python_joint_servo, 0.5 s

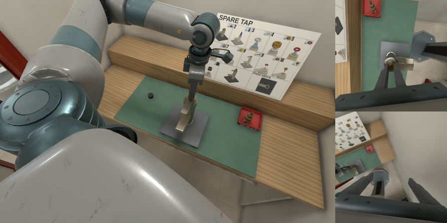R joints 164 18 -129 77 -33 109 -127, 463 -182 776, 4 -13 -99, -22 -97 12, 128. L joints 89 56 -93 129 -93 87 -164, 472 270 238, 0 0 -100, -83 -55 0, 18. Torso joints 855. Base. Head 44 56. Camera 106 51 719, 40 39 -83, 70 -72 0
right.servo_j([2.862, 0.321, -2.250, 1.337, -0.569, 1.903, -2.224])
right.gripper.move(0.128)
left.servo_j([1.561, 0.986, -1.630, 2.243, -1.620, 1.521, -2.866])
left.gripper.move(0.018)
torso.move(0.855)
base.move(0.000, 0.000, 0.000)
head.move(0.771, 0.972)

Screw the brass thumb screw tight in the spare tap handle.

left.servo_j([1.560, 0.986, -1.629, 2.241, -1.619, 1.521, -2.885])
left.gripper.move(0.032)
head.move(0.769, 0.971)
